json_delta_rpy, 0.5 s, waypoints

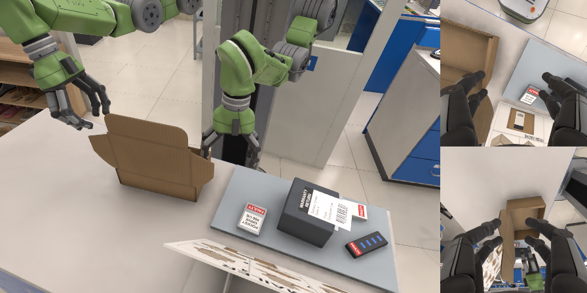R 556 -217 197, 0 41 -91, -100 0 0, 40, tips 18 -28 146, 18 28 146, -18 28 147, -18 -28 147. L 478 104 119, 8 1 -100, -38 93 -2, 97, tips 18 56 146, 18 -57 147, -18 -56 147, -18 56 147. Base. Camera 915 211 573, -70 -21 -68, -34 94 6

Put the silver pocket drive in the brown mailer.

{"right": {"position": {"x": 0.1, "y": -0.1, "z": -0.1}, "thumb": {"thumb_x": 0.0, "thumb_y": 0.1, "thumb_z": 0.0}, "index": {"index_x": 0.0, "index_y": 0.1, "index_z": -0.1}, "middle": {"middle_x": 0.0, "middle_y": -0.4, "middle_z": -0.1}, "ring": {"ring_x": 0.0, "ring_y": 0.1, "ring_z": 0.1}}, "left": {"position": {"x": 34.0, "y": 55.3, "z": 4.4}, "rotation": {"roll": -0.9, "pitch": 4.5, "yaw": 33.8}, "thumb": {"thumb_x": 0.0, "thumb_y": 0.1, "thumb_z": 0.0}, "index": {"index_x": 0.0, "index_y": 0.3, "index_z": 0.0}, "middle": {"middle_x": 0.0, "middle_y": 0.2, "middle_z": 0.0}, "ring": {"ring_x": 0.0, "ring_y": 0.3, "ring_z": 0.0}}, "base": {"forward": 0.0, "left": 0.1, "turn_left": 0.0}}
